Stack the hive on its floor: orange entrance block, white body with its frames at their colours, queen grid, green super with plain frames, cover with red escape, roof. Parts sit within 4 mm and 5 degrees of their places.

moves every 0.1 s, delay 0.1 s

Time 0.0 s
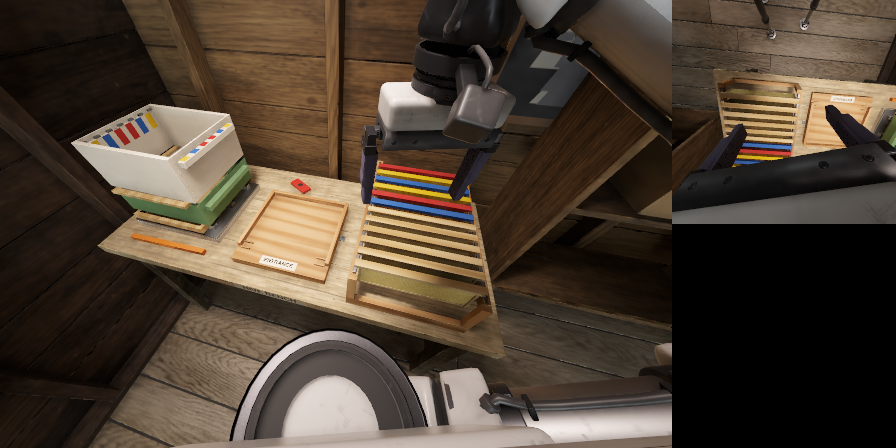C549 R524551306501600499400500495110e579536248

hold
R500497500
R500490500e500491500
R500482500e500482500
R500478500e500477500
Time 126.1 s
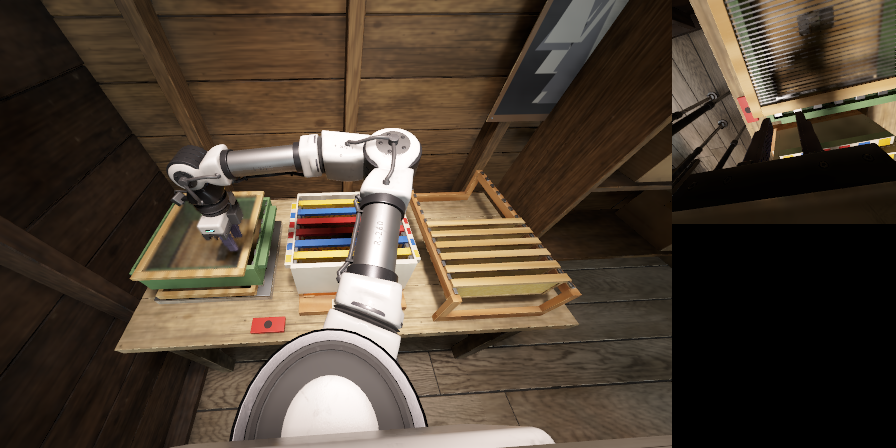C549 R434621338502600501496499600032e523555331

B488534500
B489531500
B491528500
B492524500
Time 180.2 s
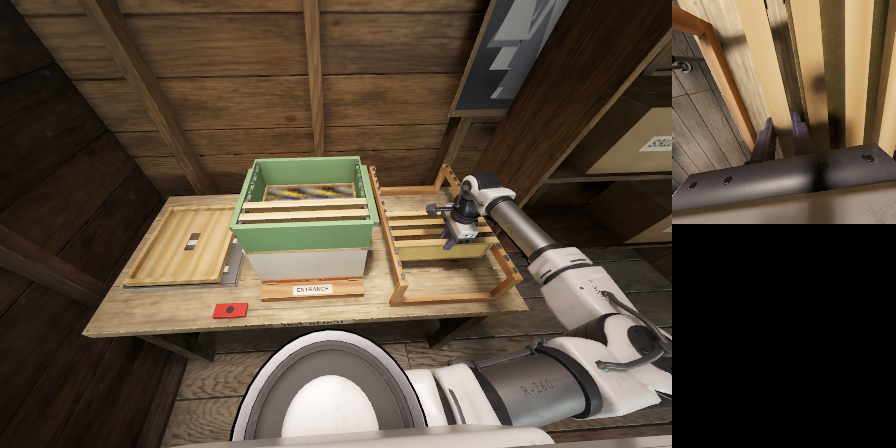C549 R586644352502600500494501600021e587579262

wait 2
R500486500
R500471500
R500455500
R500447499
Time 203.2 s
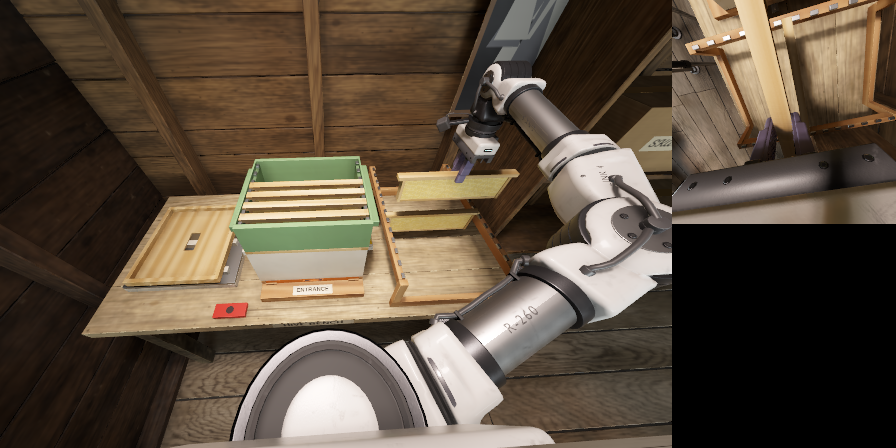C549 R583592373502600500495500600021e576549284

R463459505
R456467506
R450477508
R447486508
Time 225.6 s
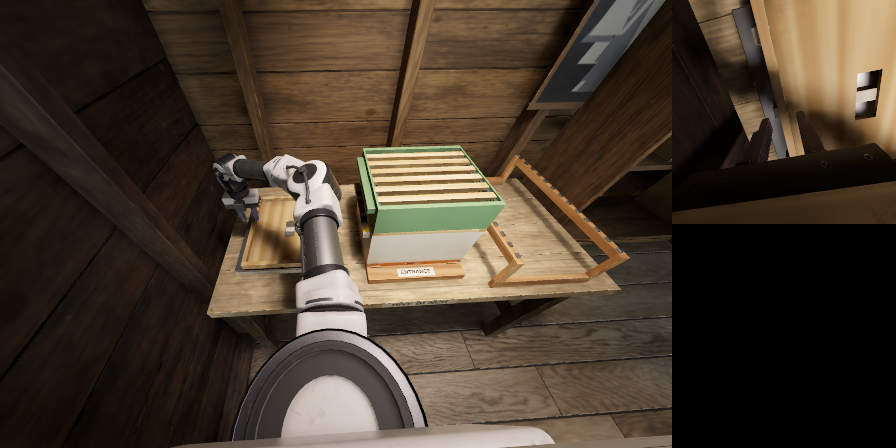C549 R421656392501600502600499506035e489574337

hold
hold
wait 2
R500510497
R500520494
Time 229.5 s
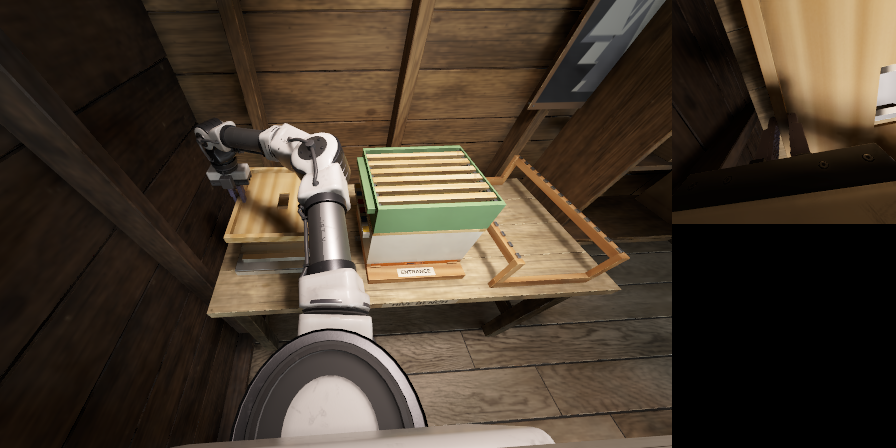C549 R421629389500600502600500505014e493559335

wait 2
R501499499
R502499499
hold
R501498500
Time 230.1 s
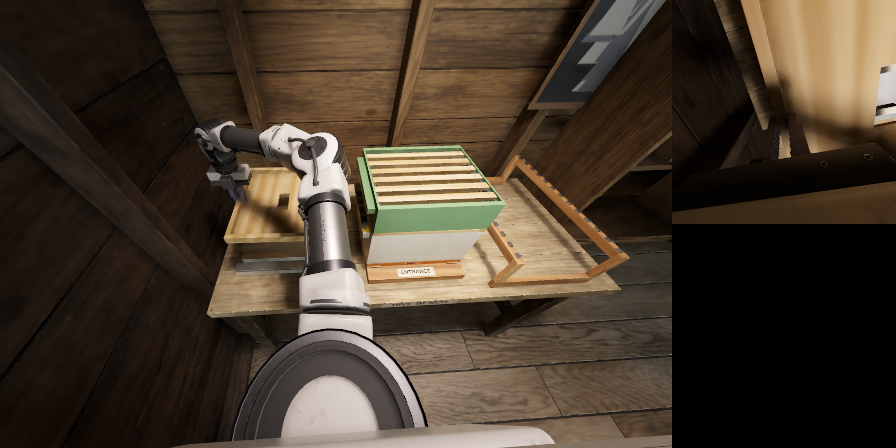C549 R421629389500600502600500505014e493559335

R500498500500500497500
hold
R501491499
R502478499
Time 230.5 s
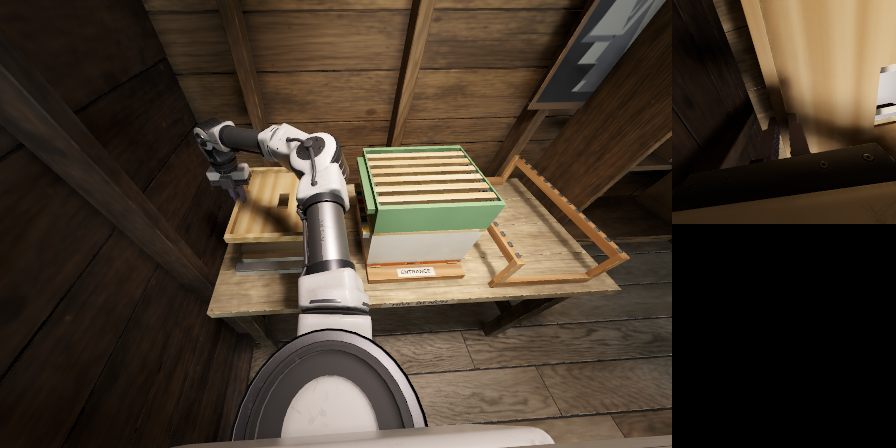C549 R421629389501600502600499505014e493559335

R505463499501499498500
R509451498501497498500
R516447496500495498500
R523448494500493499500
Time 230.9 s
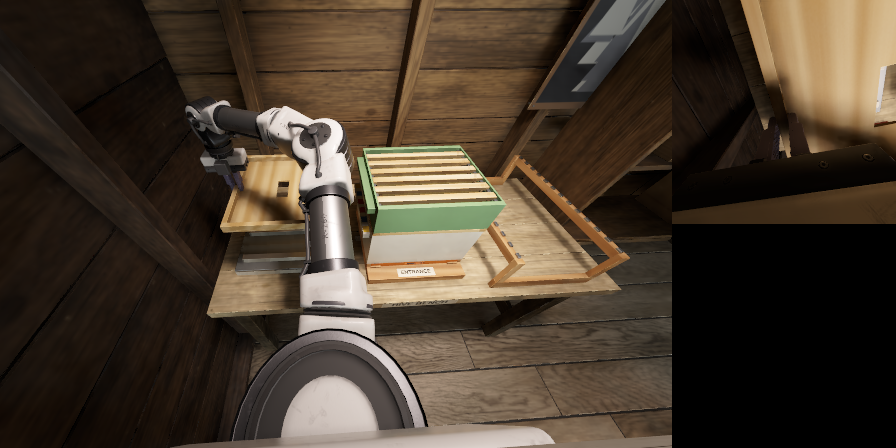C549 R423613388501600502600499508014e495552334

R532453493500491499500
R540459492500489498500e537486492
R546467491499487497500e542493491
R550476490499486498500e547500491
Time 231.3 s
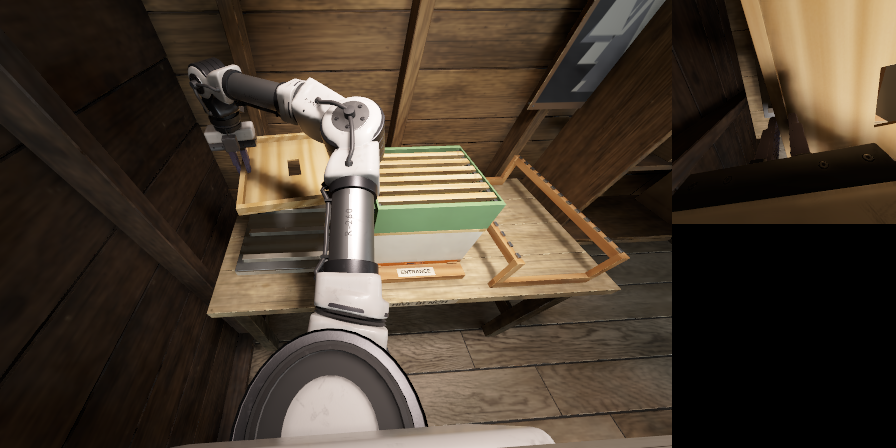C549 R437595385501600502598498522014e507543331

R553483489500485498500e551501487
R555488488500484498500e551501484
R556492488500484498500e549498480
R556494488500484498500e547499478
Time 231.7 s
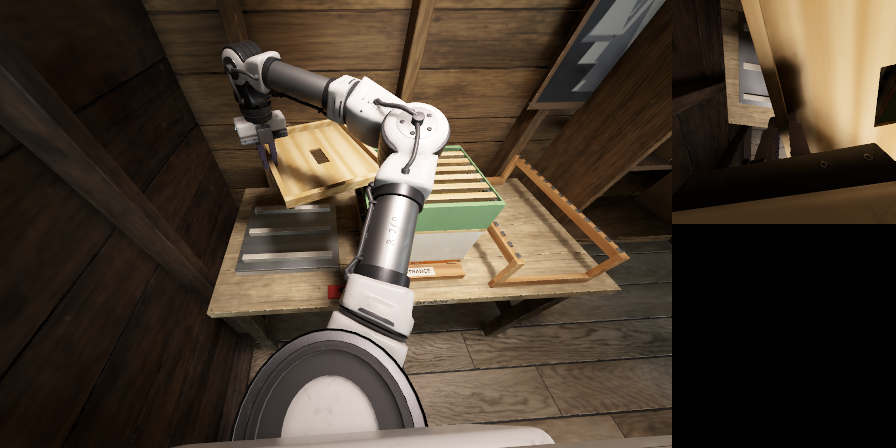C549 R459589380501600502590499544014e527543326

R556495488500484497500e544499476
R556495488500484497500e542500474
R556495488500485498500e540501472
R555495488501485498500e539503470
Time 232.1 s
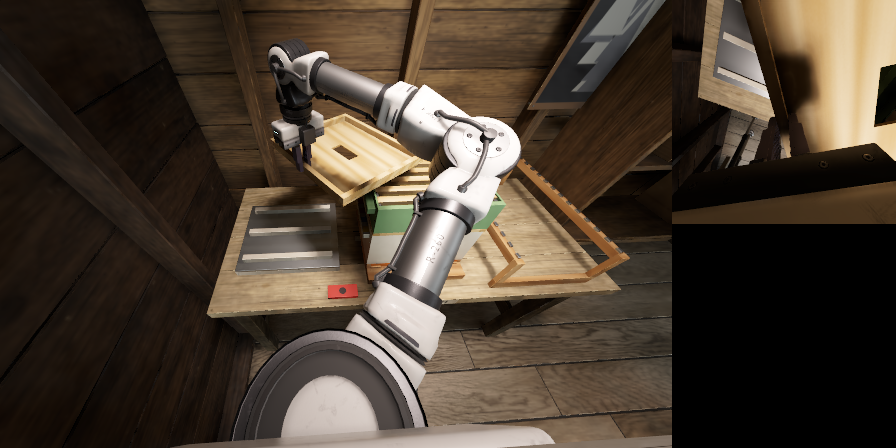C549 R482588375501600501576498565014e546544316

R555494488501484498500e536504469
R555494488501484498500e533498466
R556494488500484498500e530497465
R556494488501484498500e528501466
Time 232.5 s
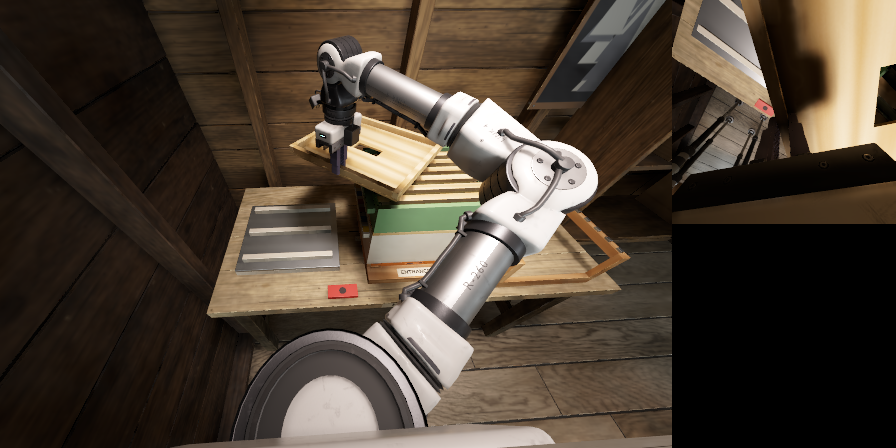C549 R505587369501600500559499581014e561546304

R555495488501484498500e527506466
R555495489501485498500e524507467
R555495489501485499500e522508468
R556495488502484499500e520506467
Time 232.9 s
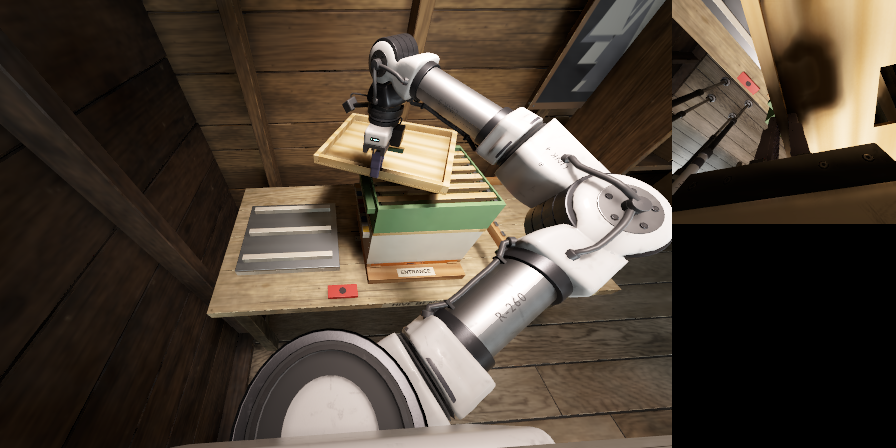C549 R528585364502600500537500593014e572548291

R555494488502484499500e516496463
R555494488501484499500e512494466
R554496489501485499500e511500471
R552501490502485499500e511506473
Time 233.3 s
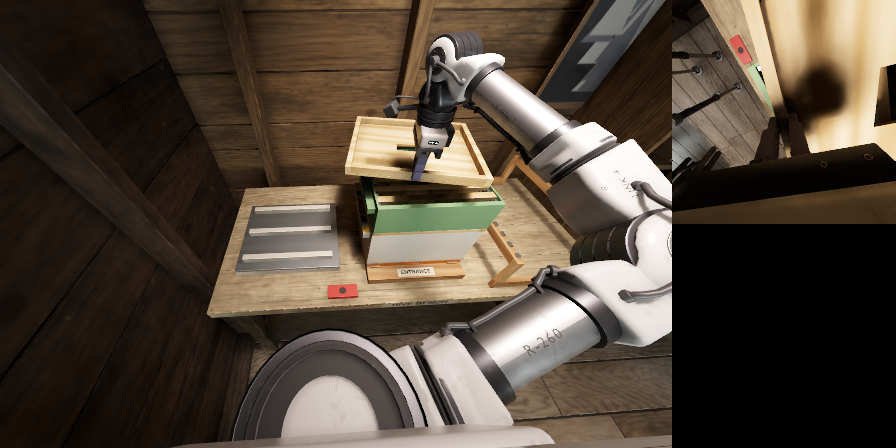C549 R551583359502600499514501599014e578548278

R545511491502487499500e510507475
R534522493502490499500e509511480
R522529496502494499500e508514486
R511529498502497500500e507517490
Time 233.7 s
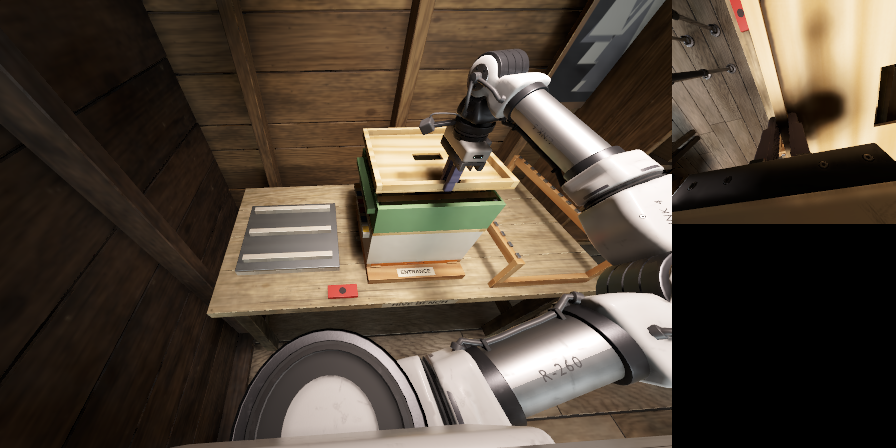C549 R568590355503600499496501600014e582551269

R504522499e505513493
R501510500e503508496
Re501501498
hold
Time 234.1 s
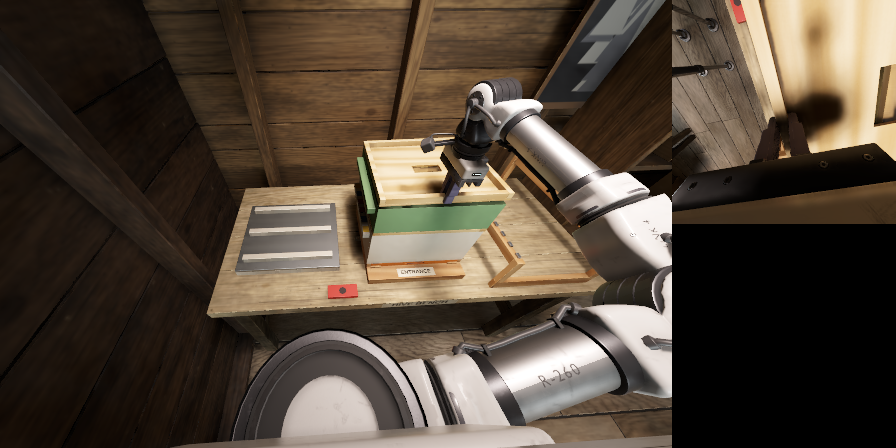C549 R570598354503600499495501600014e584556267

hold
R500498501503500501500
R500499501
R499504500504500502500
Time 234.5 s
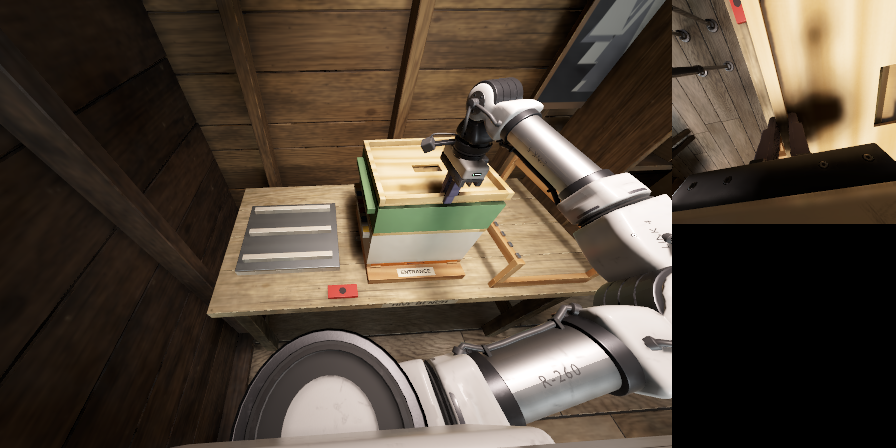C549 R570598355502600500494500600014e584556267

R498508500505500502500
R499508500503500501500
R500504500
hold
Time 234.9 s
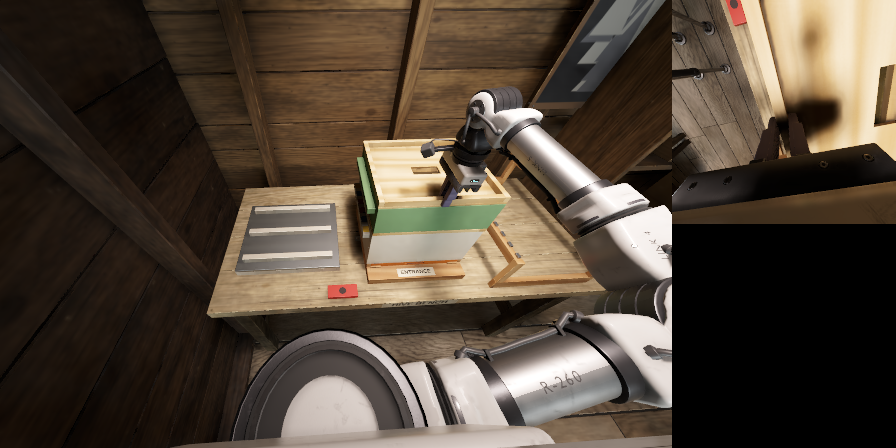C549 R570601354501600502494498600014e585559265

hold
R500502500500500500516
hold
hold
hold
